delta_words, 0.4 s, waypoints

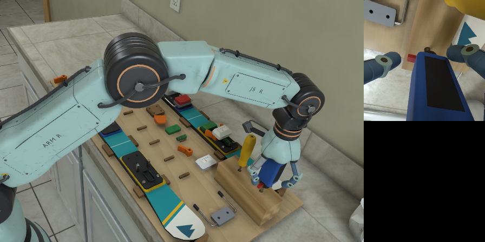R 304 600 569, 4 100 1, 92 -4 40, 67, tips 0 -40 146, 41 14 145, -32 27 146. Base. Camera 750, 8 62 78, 99 -13 0

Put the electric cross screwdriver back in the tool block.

R up 6 near 1 tipaway 0 open 8t500497500i501517501m495496501 B500500500
